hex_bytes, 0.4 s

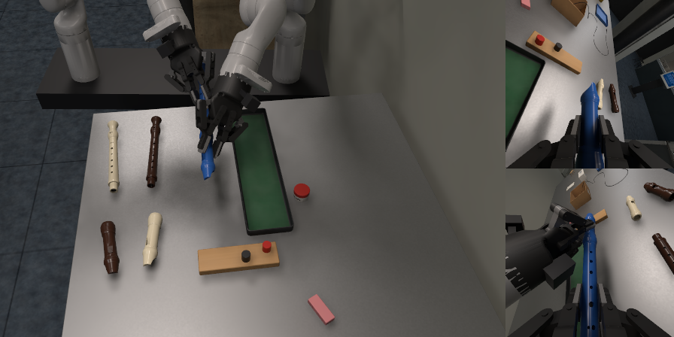R -101 647 798, 40 60 -69, -85 53 -2, 19. L -70 667 657, -34 57 -75, -73 -66 -17, 23. Camera 1649, 2 75 66, 100 -3 0

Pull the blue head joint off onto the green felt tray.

7E57FB7DA800800800FF38348098438AB7F08DEFFF
